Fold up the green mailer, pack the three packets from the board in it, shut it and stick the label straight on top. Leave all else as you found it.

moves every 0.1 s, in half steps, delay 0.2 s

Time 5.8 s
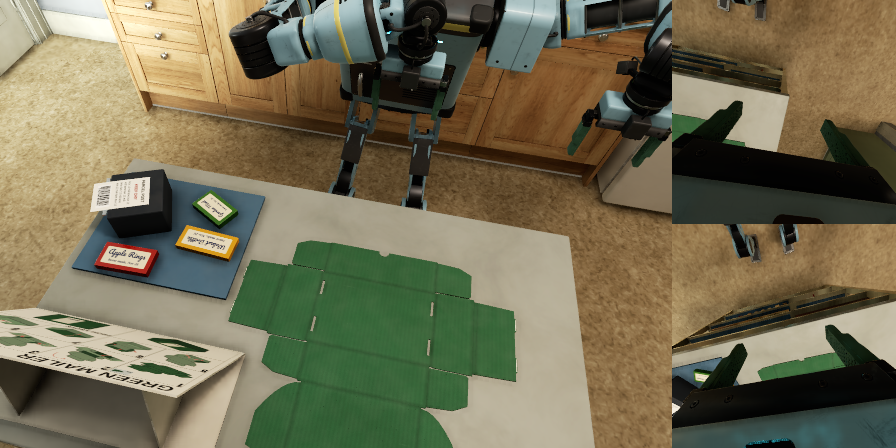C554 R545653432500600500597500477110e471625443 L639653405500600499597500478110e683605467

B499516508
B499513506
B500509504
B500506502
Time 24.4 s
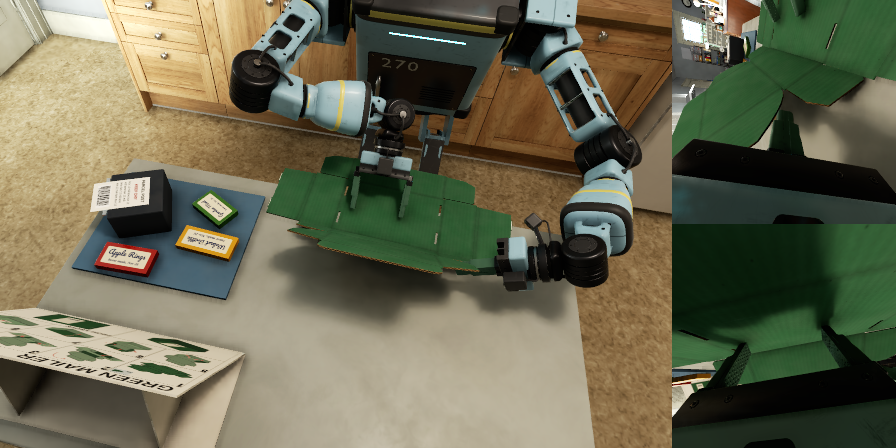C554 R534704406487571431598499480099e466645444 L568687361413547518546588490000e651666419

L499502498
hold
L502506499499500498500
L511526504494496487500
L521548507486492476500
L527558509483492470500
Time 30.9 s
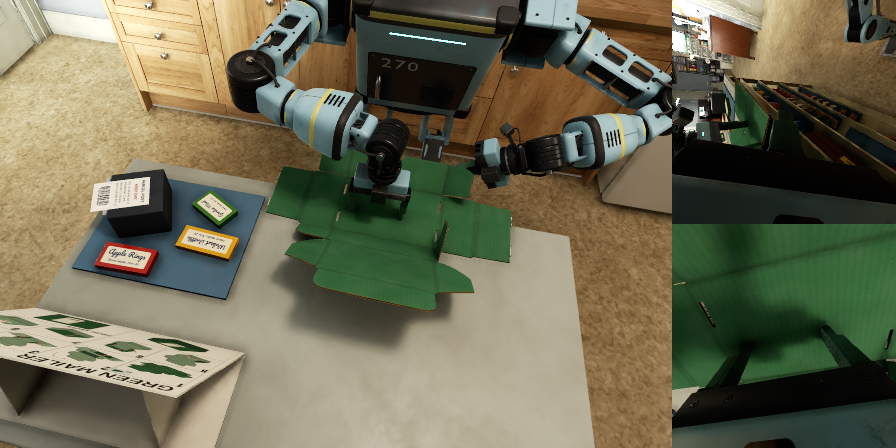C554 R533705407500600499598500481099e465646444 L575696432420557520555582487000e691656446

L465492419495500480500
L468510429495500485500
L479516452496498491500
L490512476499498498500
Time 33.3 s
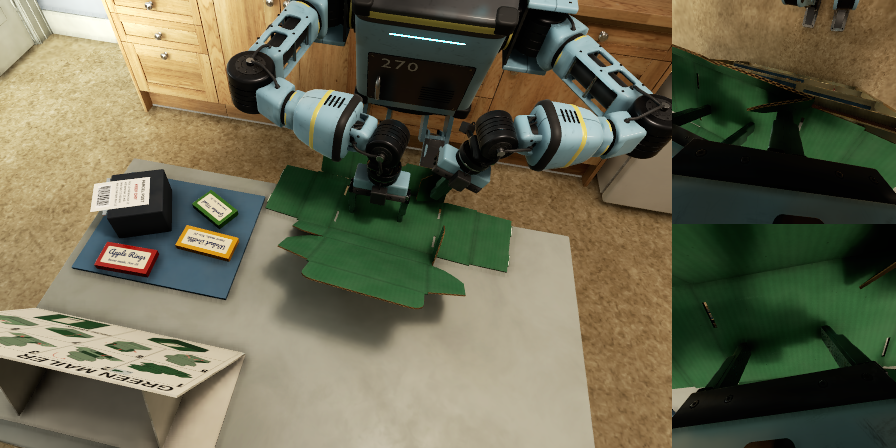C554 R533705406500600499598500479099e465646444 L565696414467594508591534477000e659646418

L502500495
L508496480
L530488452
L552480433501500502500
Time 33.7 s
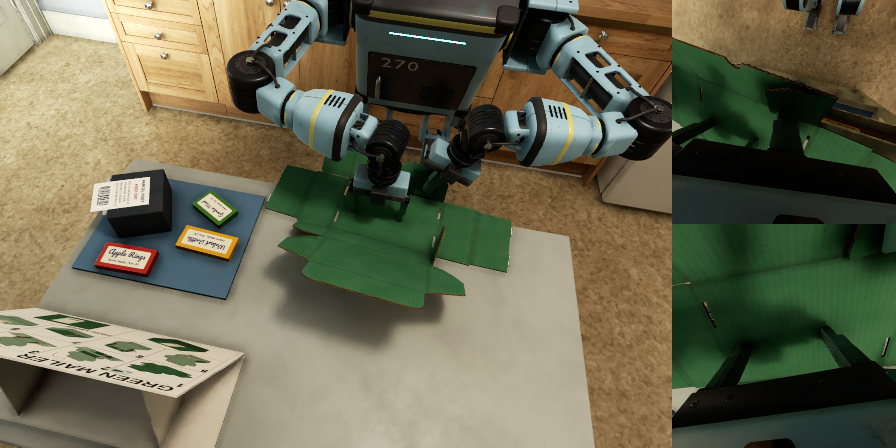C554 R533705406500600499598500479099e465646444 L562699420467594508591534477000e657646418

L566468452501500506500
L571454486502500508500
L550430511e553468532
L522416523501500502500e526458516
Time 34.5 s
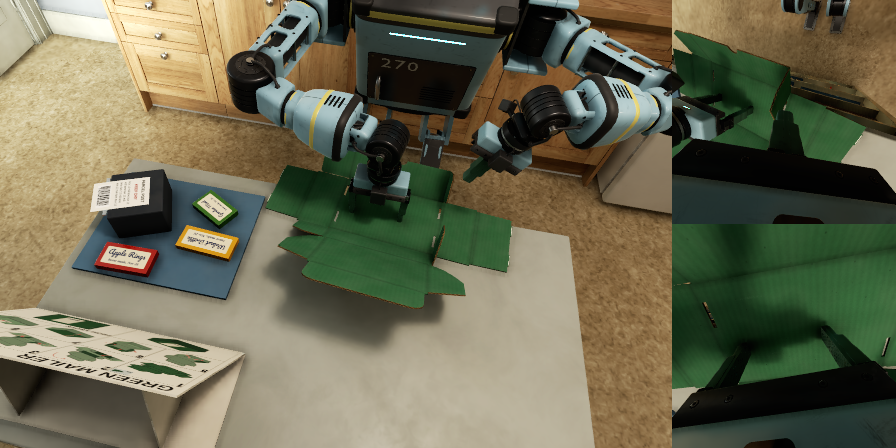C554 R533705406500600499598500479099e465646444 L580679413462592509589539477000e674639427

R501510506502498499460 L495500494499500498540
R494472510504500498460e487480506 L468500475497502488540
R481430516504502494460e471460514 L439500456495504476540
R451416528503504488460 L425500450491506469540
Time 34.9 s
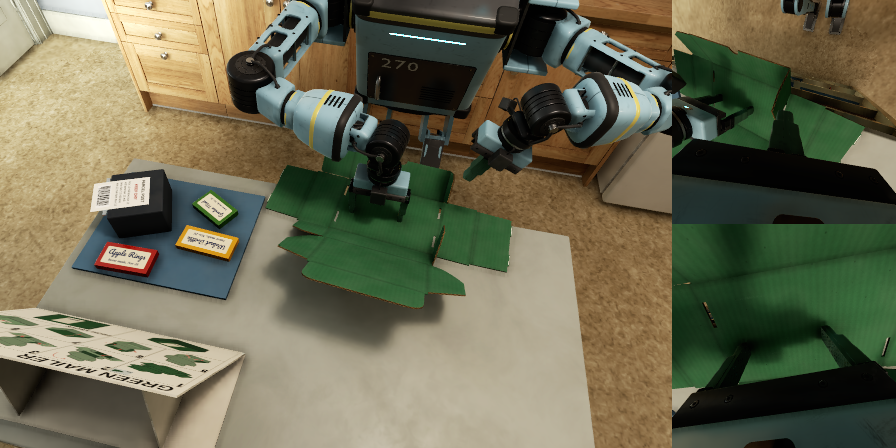C554 R533705406500600499598500479095e465646444 L579679413463592509590538477000e674638427

R425432547505506482460 L425504454491504469540
R417438554505508478460 L423516466491502473540
R423444557505506478464 L426534480492502475540
R446474577504502480500 L434548488492502479528
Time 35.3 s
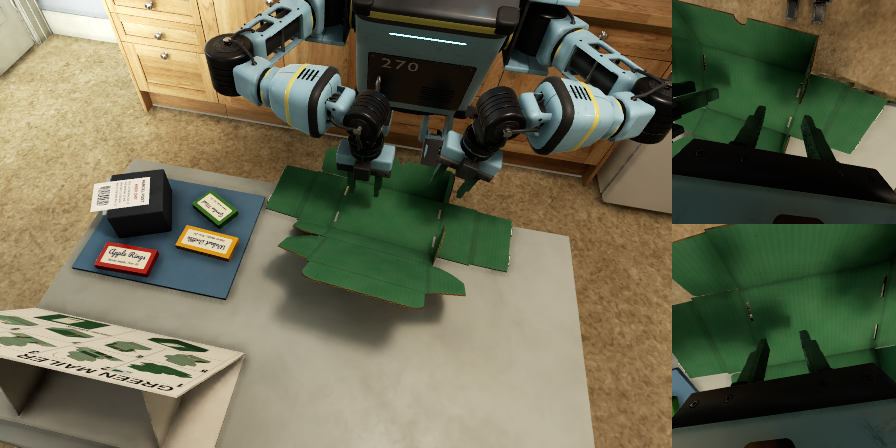C554 R523690413509600502597492476036e452639452 L565679403483598505595518473058e649633415

R472504598505500482500e433512581 L447560492493500486500e420512492
R487522611505500482500e441516584 L472576498497500493500e458526496
R491528615505498482500e445520589 L491584500499500498500e486540498
R493534610505498482500 L500568500
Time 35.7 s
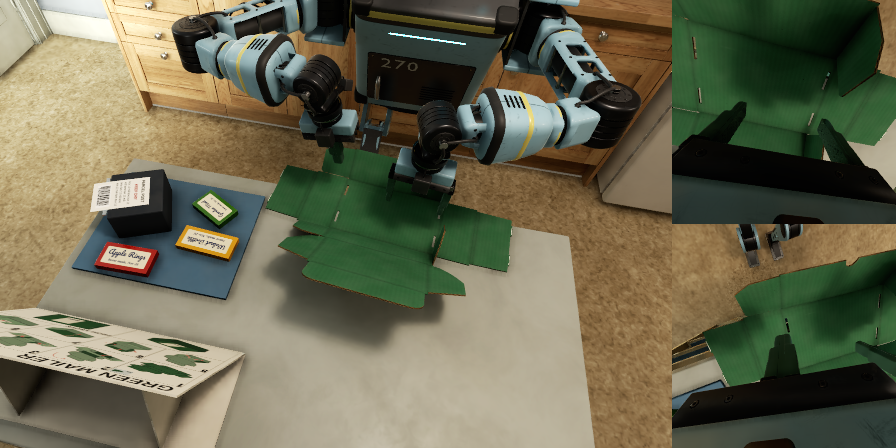C554 R511684430524597504594478473000e433640470 L550689400499600500596501472100e627633411

R495544591503498483500 L501546502
R497572544501498484500 L501530502
R498588496499498485500 L500524500
R490536461
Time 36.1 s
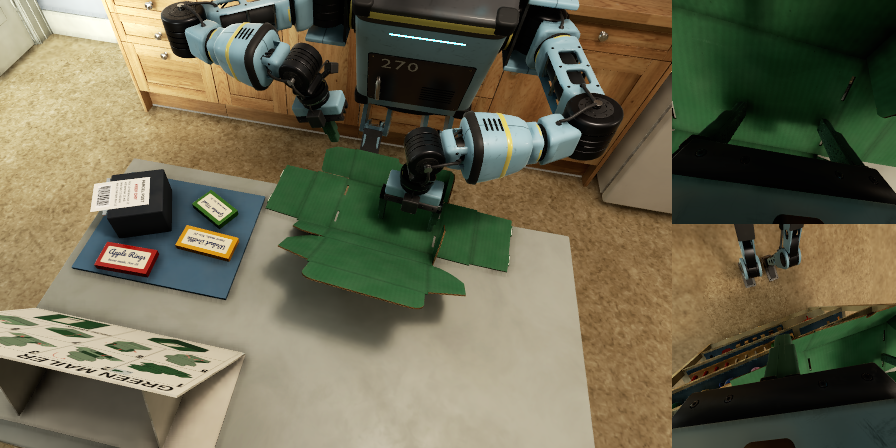C554 R509691453537593506590466473000e423645490 L549703400500600500596500472100e624641411

R477470440
R483450419e513478458 L502518499
R498462410501500502500
R523484411502500504500
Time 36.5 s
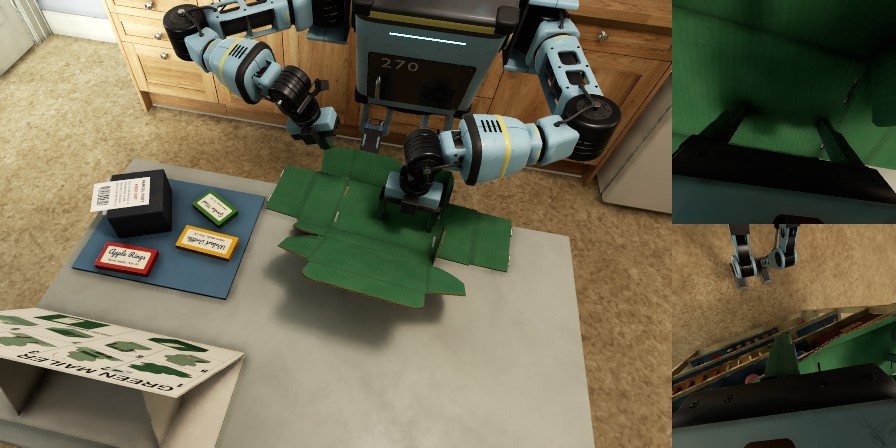C554 R507698447543590506588460474000e423649492 L549704400500600499596500472100e624641411

R548502421
R569518444499500503500
R579526471499502503500
R578530505e539510452
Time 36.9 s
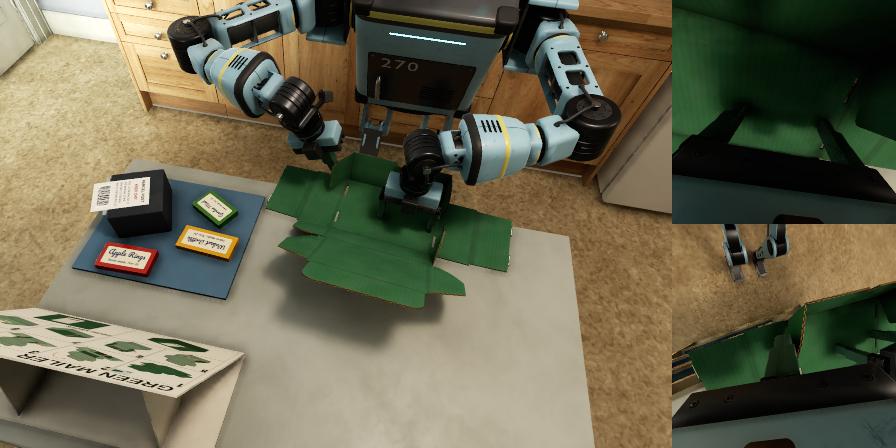C554 R512694429542591506588461474000e430648476 L549704400500600499596500472100e624641411

R566528526500500500500
R537518522
R512508507
R498500496
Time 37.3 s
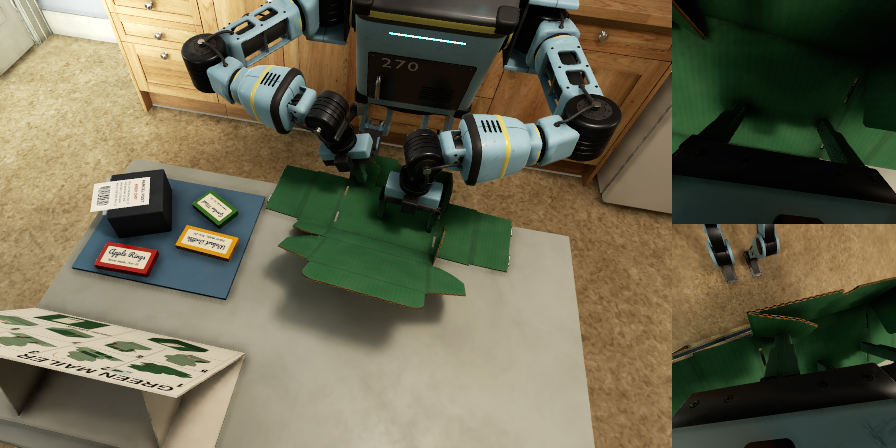C554 R528699428540591506589463474000e439651465 L549704400500600499596500472100e624641411

R488494490
R455484475
R424474468
R417464494
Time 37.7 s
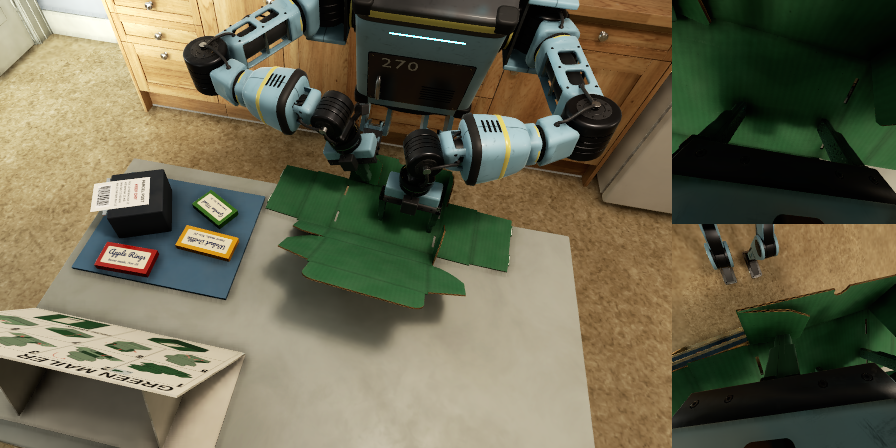C554 R528700429540591506589462474000e439651464 L549704400500600499596500472100e624641411

R430454525499500498500
R462432541
R488422535e480460527 L500518500500500500500
R474460493493504499500 L499518498493500503500
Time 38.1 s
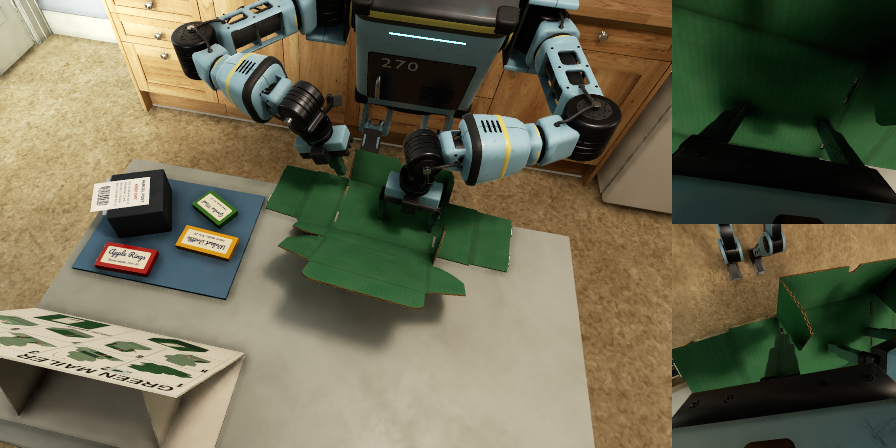C554 R512692428541591506588461474000e431648475 L549704400500600499596500472100e624641411

R443508447485508496500 L499518498485500505500
R426532429481508494500 L501516497481500507500
R425534423479508494500 L501516497479500508500
R435536420480508492500 L501516497479500508500
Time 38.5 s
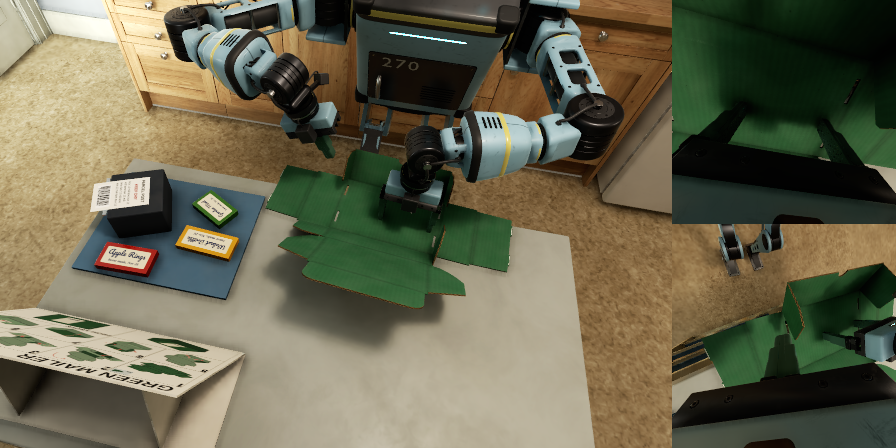C554 R505683427543590499587459474000e426644482 L549704400498600493596500472100e625640411

R445540413480510487500 L500516496479500508500
R451542408479510484500e504526498 L500518496481500507500
R457544407480510481500e505524493 L500518496481500507500
R471552412482508476500 L500518496481500507500e504500500
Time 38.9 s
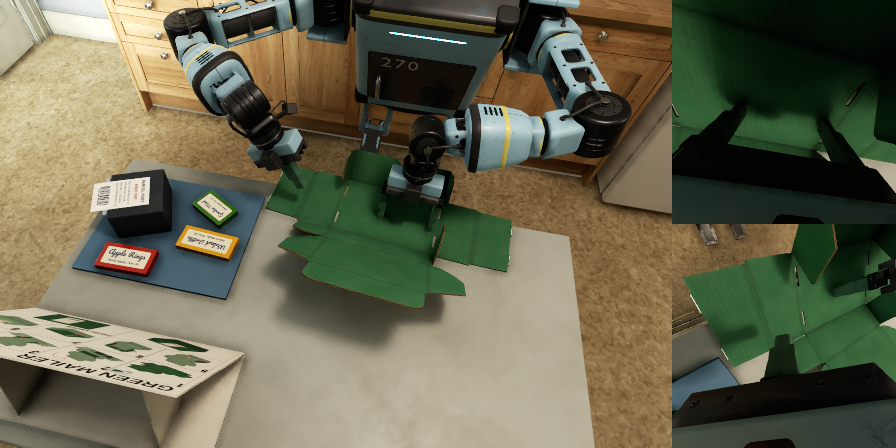C554 R490691410548586483582449475000e425649487 L549704400493597477596500472100e628639411

R487554422482506473500 L500518496481500507500
R519528448
R549496478498502501500 L500518496498502501500
R553468517505500515500
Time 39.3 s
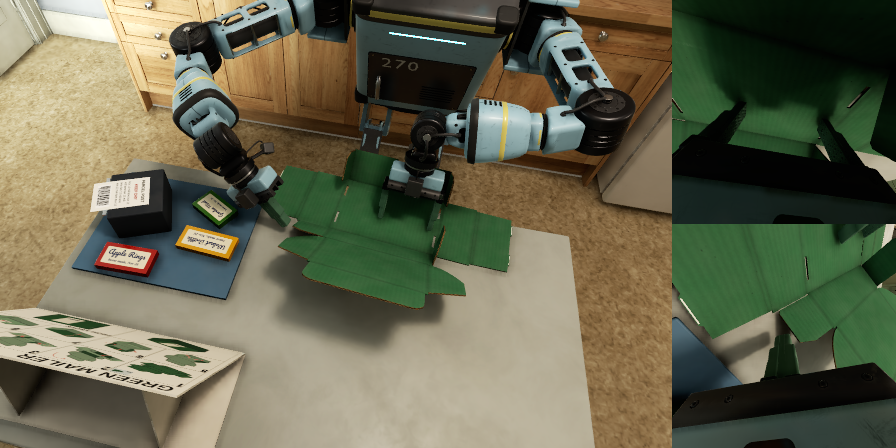C554 R484700394559575470572434479000e427657483 L549703400490593464596500472100e629638411

R544458550507500523500
R546462558507500528500
R555476553510500531500
R568492536512500534500
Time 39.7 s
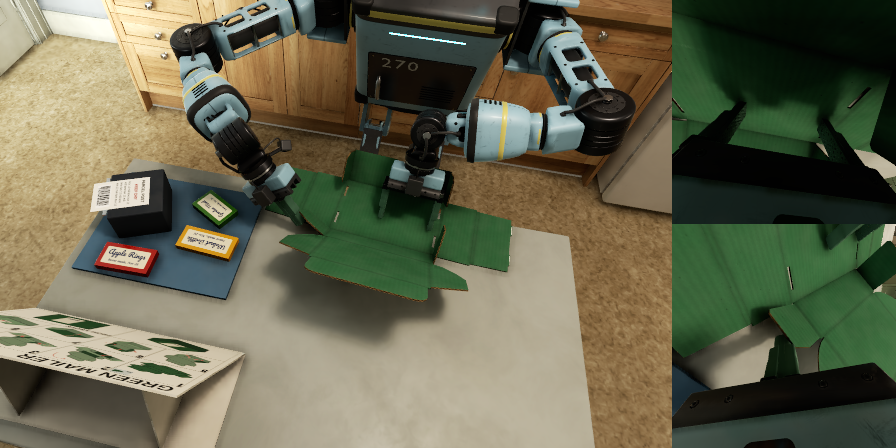C554 R493696395554578469576439478000e428653481 L549703400489591461596500472100e629638411

R577506516512500534500e548472421
R576520488509500527500
R569528464506500517500
R549536450
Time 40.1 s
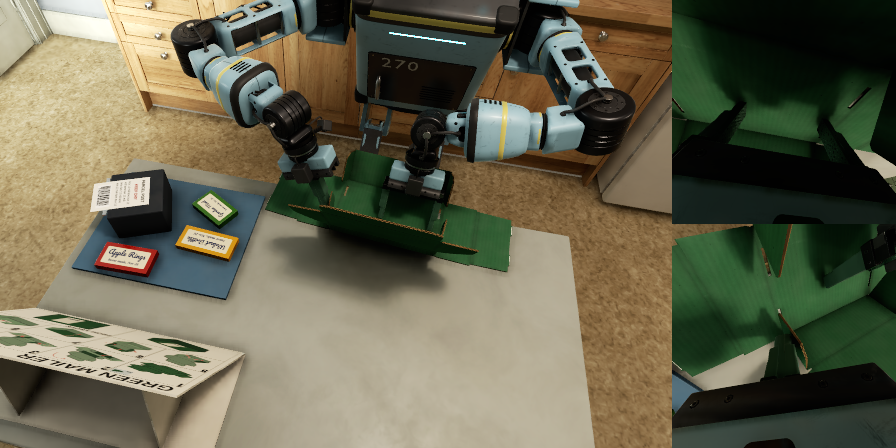C554 R507693403533591475588461474000e433646471 L549703400489591460596500472100e629638411

R527536445501500502500
R511526463
hold
hold
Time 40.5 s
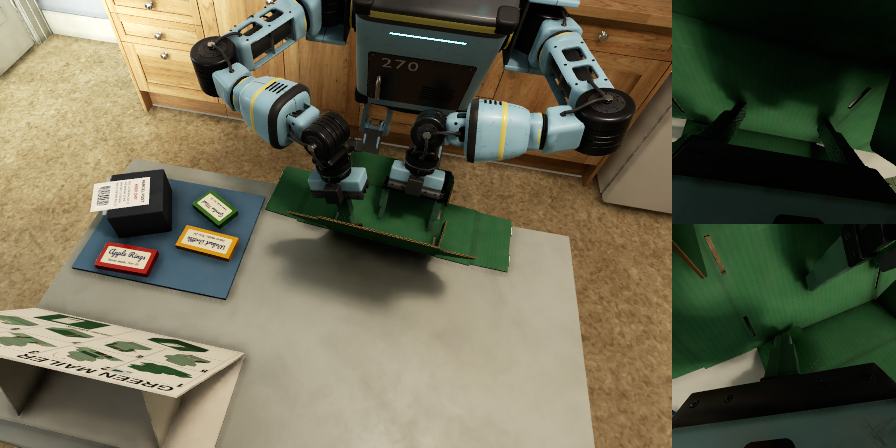C554 R518700394525594478591469473000e446648457 L549703400489591460596500472100e629638411

R495496507
R474478539
R452460566501500497500e438476559
R430454547497500486500e429482579
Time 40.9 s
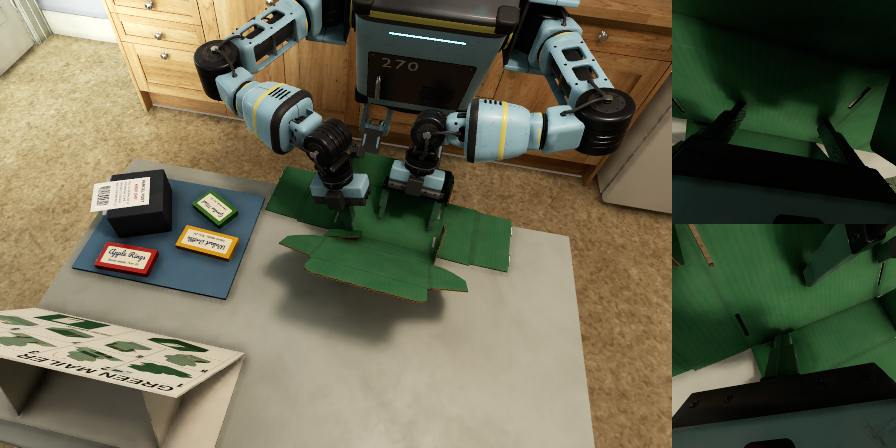C554 R519701393525594478591469473000e446649457 L549703400489591460596500472100e629638411

R422452509493500477500e438494579
R440436473497498486500e473484535
R472428456507498501500e515470477
R504450462521496521500e552456433
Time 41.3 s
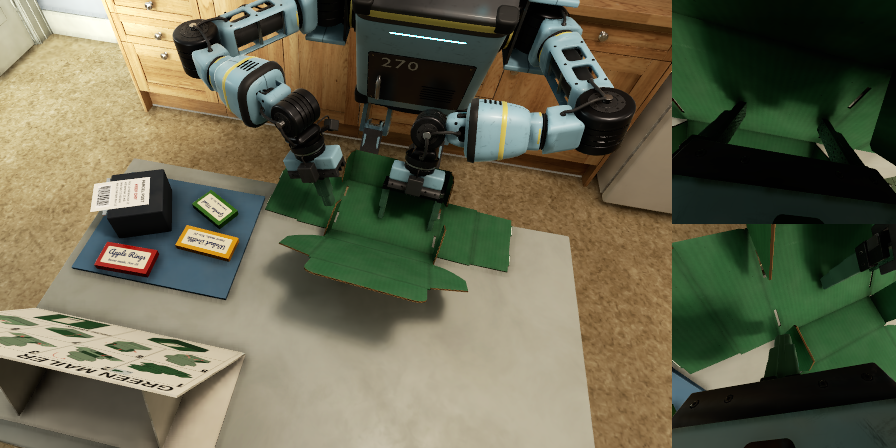C554 R505690402534590475588460474000e432645472 L549703400489591460596500472100e629638411

R520484481535494536500
R525498492541494543500
R523498493540494541500
R515500495524496526500
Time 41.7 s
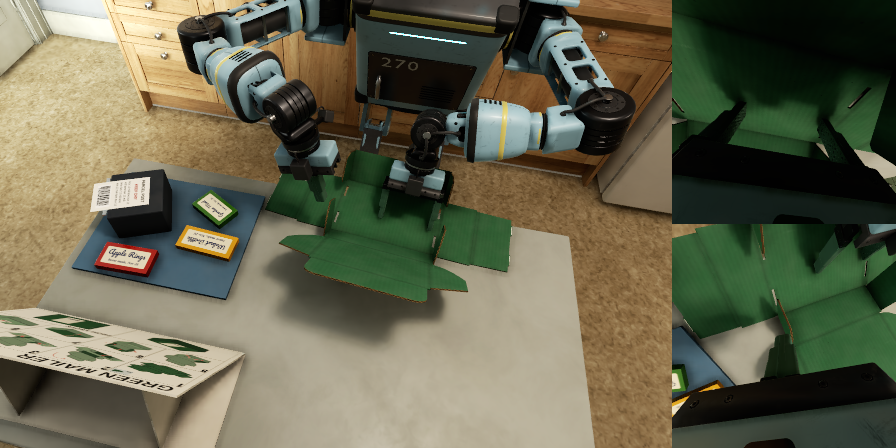C554 R503680396526595485591470472000e441637461 L549703400489591460596500472100e629638411

hold
R497502499501500502500
hold
R500502496500500500536 L498512496501500502460
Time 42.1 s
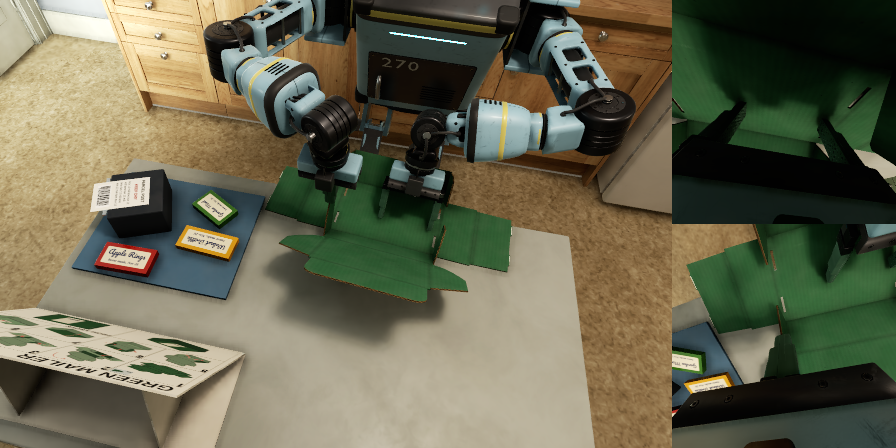C554 R507680395503600508596499472000e455633450 L549703400489591460596500472100e629638411

L500472496501500502460
L504428498503502501460
L528410516504500498460
L555420536508498498473e553450512
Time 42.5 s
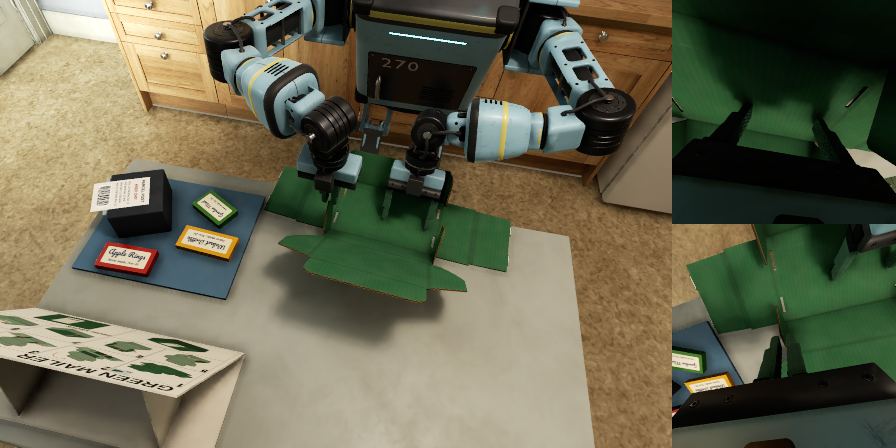C554 R507680395503600508596500472009e455633450 L549703400489591461596500472085e630637411

L569432542508498498500e566454517
R500504500 L575442546e572464521
R501518502495500503500 L575466555492500502500e571474523
R503536505488500503500 L572492561482500504500
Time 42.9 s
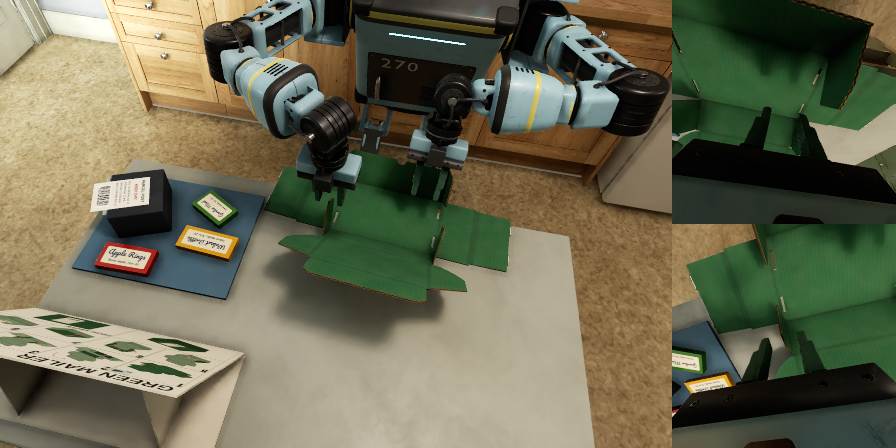C554 R507680395503600508596500472036e455633450 L559683405489593464596500472036e640626414

R504546505490500503500 L546518540484500503500
R504556503 L519546511
R502554499e501518497 L500558491
R501544497 L496556487500500500500
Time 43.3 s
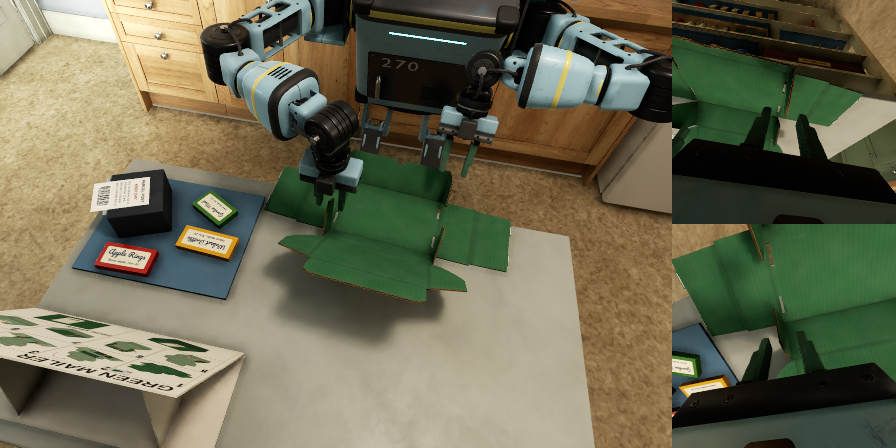C554 R507685396501600503596500472036e453636451 L572679416487589456596501472036e653624418

R501522502 L497534493
R501506502 L500512500
hold
R500502500
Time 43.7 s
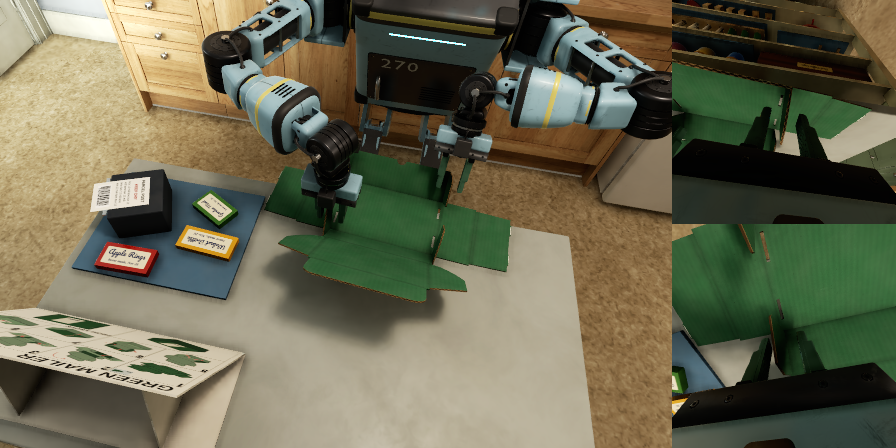C554 R508695396501600502596500472036e453639451 L573691414487588455596500472036e652631416

hold
hold
R500500500500500500464 L500500500500500500464
hold
hold
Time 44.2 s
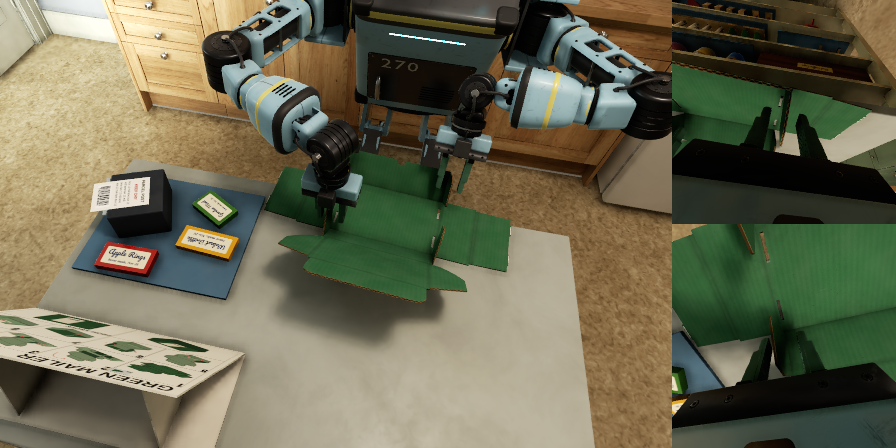C554 R508695396501600502596500472036e453639451 L573691414487588455596500472036e652631416

hold
hold
hold
R504500503495498503500 L501502497508498498500
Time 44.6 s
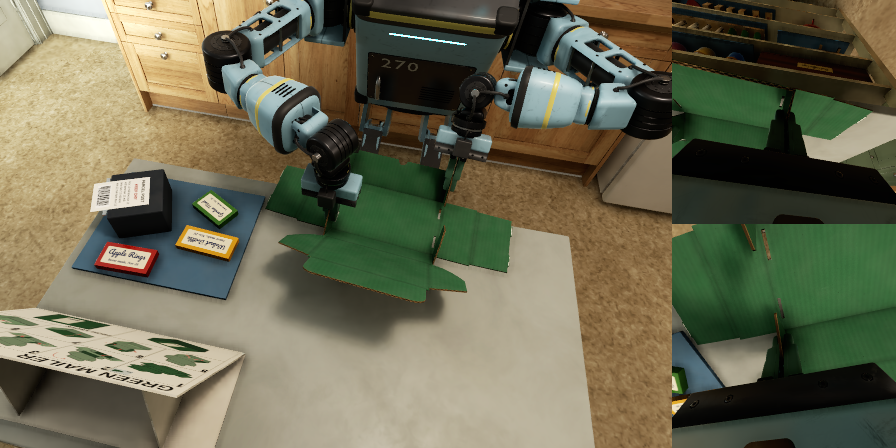C554 R508695396501600502596500472002e453639451 L573691414487588455596500472002e652631416

R507502505483496506500 L501504493522496494500
R510502506475496508500 L502506490530496492500
R510504506473496509500 L505508491531496491500e498494501
R512504506473494509500 L505508491531496491500e493496499
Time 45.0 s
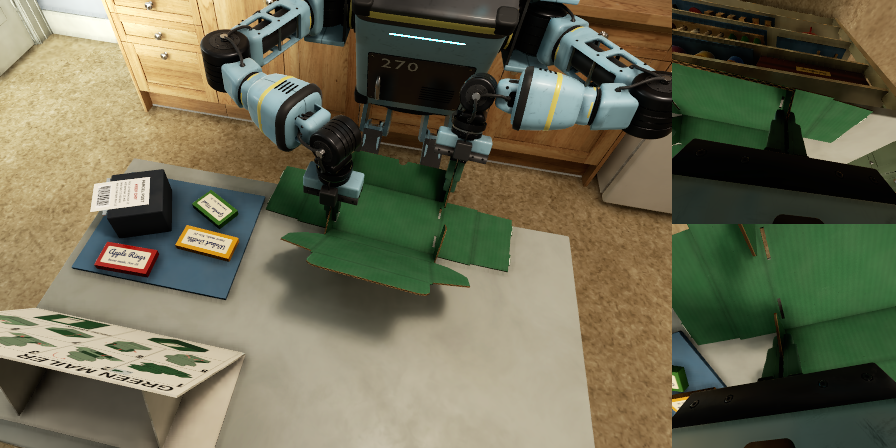C554 R508695396499600495596500473002e452639452 L573691414489592462596500473002e653631416

R512504506473494509500 L505510491531496491500
R510506506473496509500 L505512493533496491500
R510506506474496506500 L504514494534496492500
R509506505474496506500 L505514496532498493500
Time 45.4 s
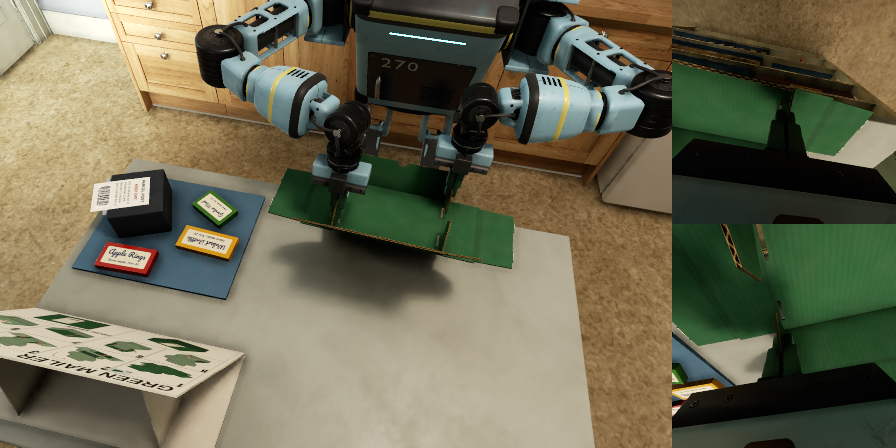C554 R511696398494596473597500476002e449638454 L573692412496599486597501477002e652631416

R509508505473494509500 L506516495532498493500
R507508505470496508500e498506501 L505514497526498494500
R503512507469498509500e498510501 L504510500
R502514508467500509500e504518498
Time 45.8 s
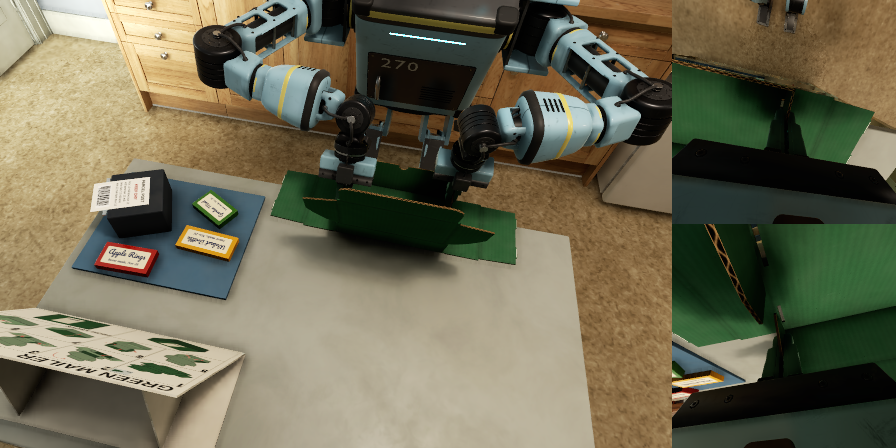C554 R513697399490588453598500479002e447640455 L574694410502599512598500480002e649634415

R500518509466500512500
R500516504476500510500
R498512501492500506500
hold
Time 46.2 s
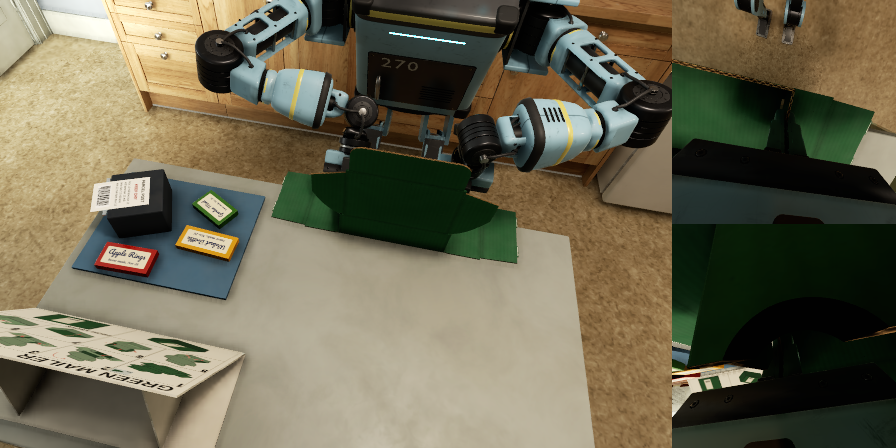C554 R514699401486571431598500480002e448643455 L574694410503599516598500481002e648635414

hold
L503506501502502499528
L504500500
R498512501500502504500 L504460494501500502500
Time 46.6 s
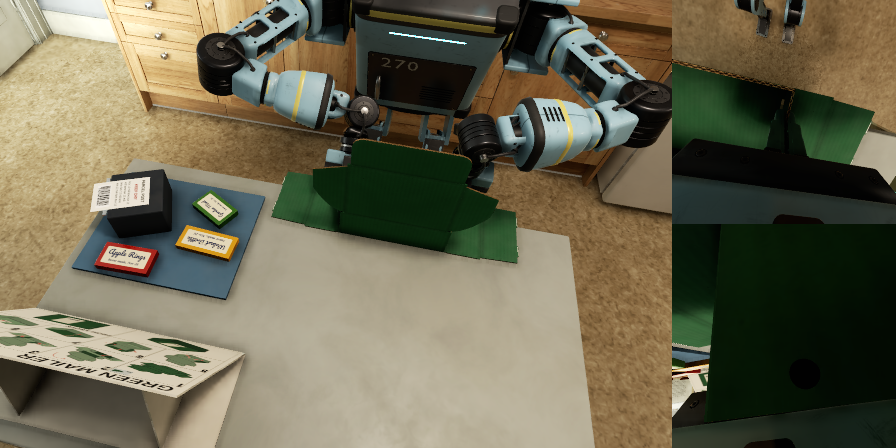C554 R514699401486569429598500480002e448644455 L574694410503599516598500481003e648635414

L509420491498496505500
L535428494489488523500
L564456500482478540500e635494563
L582476500483474548500
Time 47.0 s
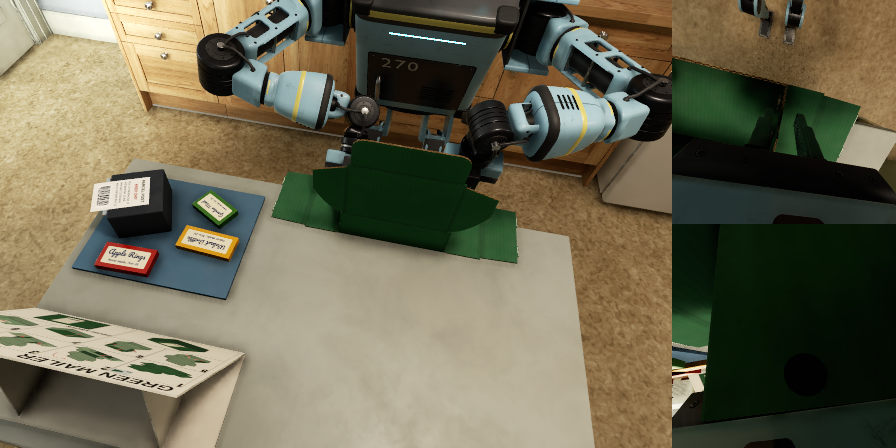C554 R514699401486569429598500480002e448644455 L576684409499599515598504482030e650632415

L584486499489476550500
L589500497495476549500
L592510493499476547500
L596530496499482538500
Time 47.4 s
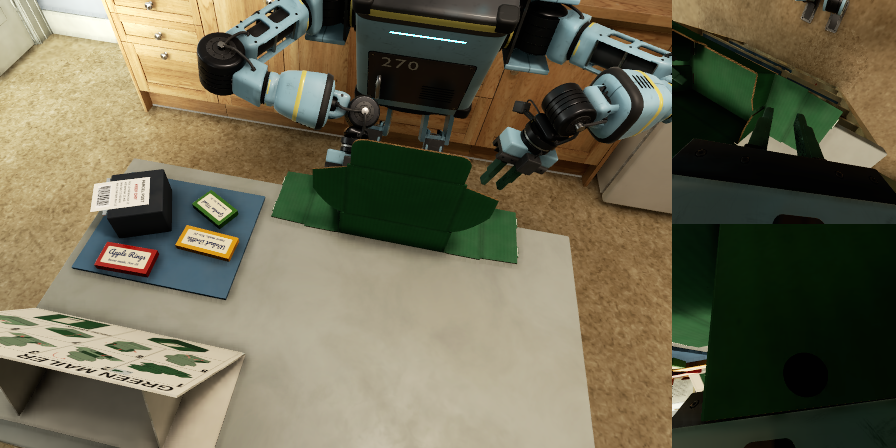C554 R514699401485569429598500480002e448644455 L594679409462592500592538498030e682635434

L596552500498488528500
L595564503499490521500
L593566504500490518500
L566546503499492512500
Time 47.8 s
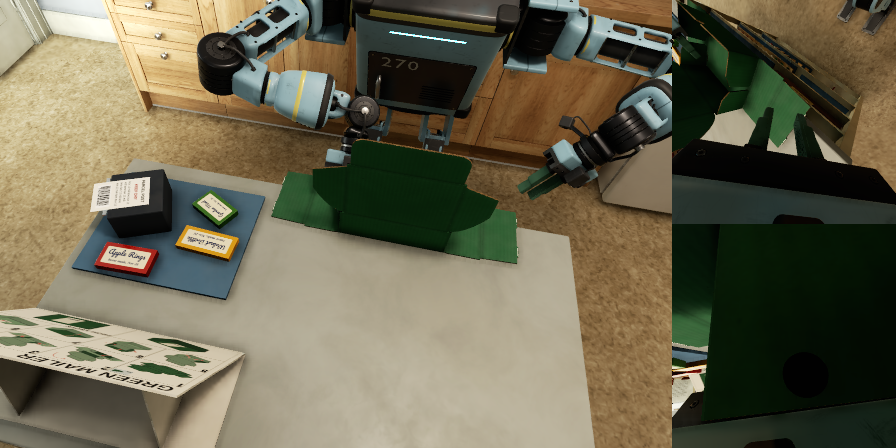C554 R514699401485569429598500480002e448644455 L615688409439579493578562508030e703641463

L527520500
hold
hold
hold
